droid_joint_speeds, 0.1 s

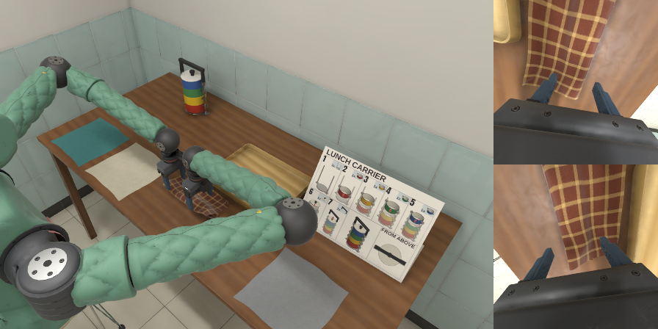R joints 91 35 -107 117 83 -75 -7, 643 -52 840, 0 0 -100, 100 -1 0, 88. L joints 94 39 -111 118 84 -72 -11, 647 93 839, 0 0 -100, -100 1 0, 68. Torso joints 640. Base. Camera 14 -840 1931, 55 49 -68, 66 -75 -1

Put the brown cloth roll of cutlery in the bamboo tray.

[-0.03, -0.01, -0.01, -0.03, -0.02, 0.02, -0.01, 0.20, -0.03, -0.01, -0.01, -0.03, -0.01, 0.02, -0.10, 0.38, 0.000, 0.000, 0.000, 0.00]
